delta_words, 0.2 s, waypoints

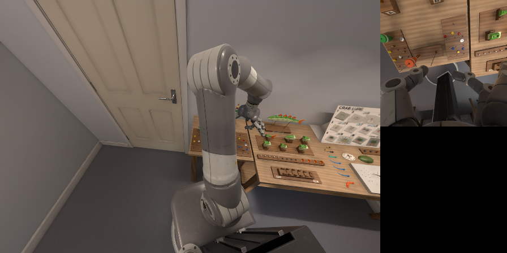R 324 617 507, 1 100 0, 93 -1 -36, 53, tips 0 -48 174, 30 125 157, 0 28 160, -30 124 157. Camera 870, 0 77 64, 100 0 0

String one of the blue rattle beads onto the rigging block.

R right 11 down 1 near 4 ccw 17 close 26t500518483i500499501m500491500r500500500
